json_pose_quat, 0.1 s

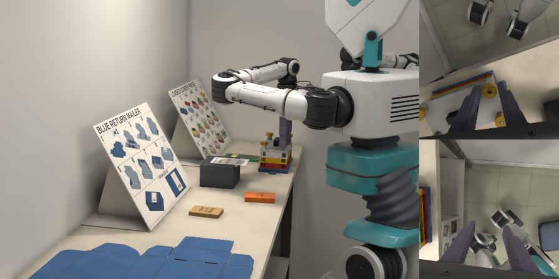R 290 -170 149, 0 0 -100, -82 -58 0, 54. L 384 34 108, 0 0 -100, -48 88 0, 35. Base. Camera -1026 1425 561, 78 -59 -22, -60 -80 1
{"right": {"position": [0.290, -0.170, 0.149], "rotation": [0.001, 0.889, -0.459, -0.001], "gripper": 0.054}, "left": {"position": [0.384, 0.034, 0.108], "rotation": [0.001, 0.248, -0.969, 0.001], "gripper": 0.035}, "base": [0.000, 0.000, 0.000]}

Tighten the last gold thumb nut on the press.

{"left": {"rotation": [0.000, 0.476, -0.879, 0.001]}}
